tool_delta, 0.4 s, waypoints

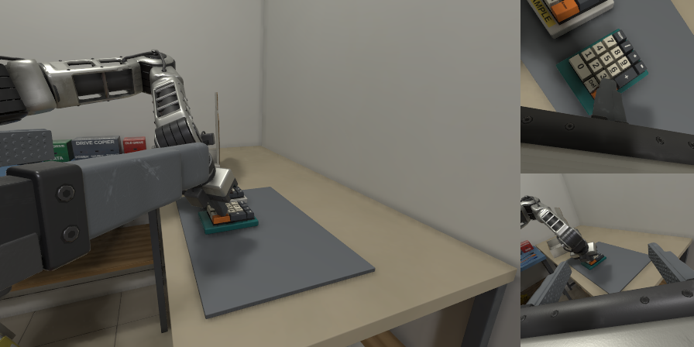R -92 35 151, 35 7 93, 94 0 -35, 110. L -81 244 544, 24 81 53, 92 -1 -40, 0. Camera 299, 0 28 96, 100 -2 0

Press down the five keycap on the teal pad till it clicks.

R501500500500500500500 L533495515501497501500
